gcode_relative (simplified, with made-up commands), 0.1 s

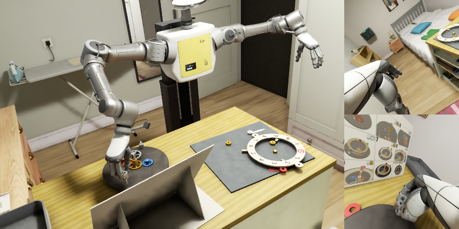R 604 -654 81, -1 0 -100, 58 -81 -1, 12, tips 16 35 134, 25 65 135, 7 62 135, -11 47 60. L 520 416 211, 0 0 -100, -100 0 0, 104, tips 9 10 133, 25 -112 135, 7 -113 135, -11 -113 131. Base. Camera 1458 -836 762, -79 38 -48, 48 87 -11

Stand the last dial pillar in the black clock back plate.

T1 G91 G1 X-0.9 Y-0.1 Z-1.3 A0.0 B0.0 C0.0 S0.0
T1 M100 (thumb) 0.0 -1.0 0.0
